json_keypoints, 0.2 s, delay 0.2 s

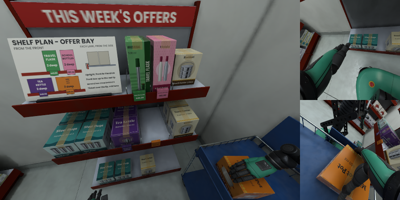R 261 -489 808, 1 -1 -100, -14 99 -1, 96, tips 16 -37 106, 20 124 112, 4 121 116, -13 122 112, -28 113 96. L 167 260 622, -4 -32 -95, -65 -71 27, 29, tips 56 -104 75, 26 -143 97, 4 -153 102, -18 -145 97, -40 -123 85. Base. Head 0 36. Camera 100 2 1427, 79 0 -61, 0 -100 0
{"right": {"points": [259.8, -487.9, 928.4, 269.4, -546.8, 809.2, 252.7, -432.0, 807.6], "thumb": [16.3, -36.6, 106.2], "index": [20.3, 124.0, 112.3], "middle": [4.1, 121.0, 116.2], "ring": [-12.6, 122.1, 112.0], "little": [-28.4, 112.7, 95.5]}, "left": {"points": [171.9, 298.0, 735.8, 150.8, 242.1, 628.9, 183.0, 277.2, 615.6], "thumb": [55.8, -103.6, 74.9], "index": [26.4, -143.1, 97.0], "middle": [4.0, -152.9, 102.1], "ring": [-17.9, -144.6, 97.2], "little": [-39.7, -122.7, 85.2]}, "base": [0.0, 0.0, 0.000], "head": [0.001, 0.627]}

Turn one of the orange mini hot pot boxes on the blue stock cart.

{"right": {"points": [251.6, -491.8, 923.2, 266.7, -547.2, 802.9, 237.1, -435.1, 803.5], "thumb": [15.3, -31.0, 109.3], "index": [21.3, 118.0, 115.3], "middle": [4.2, 119.0, 116.2], "ring": [-12.6, 119.5, 113.7]}, "left": {"points": [172.3, 297.3, 736.0, 151.3, 241.7, 629.0, 183.2, 276.5, 615.8], "thumb": [55.8, -104.0, 75.1], "index": [26.5, -142.7, 97.4], "middle": [4.0, -152.7, 102.1], "ring": [-17.9, -144.0, 97.8], "little": [-39.7, -121.9, 85.7]}}
